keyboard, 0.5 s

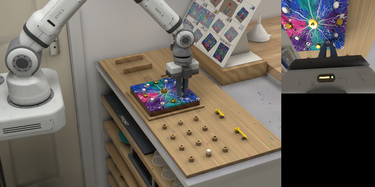R 133 874 1498, -1 100 0, 92 1 39, 12. Base. Camera 952, -1 51 86, 100 2 0

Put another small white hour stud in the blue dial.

> f9 x12
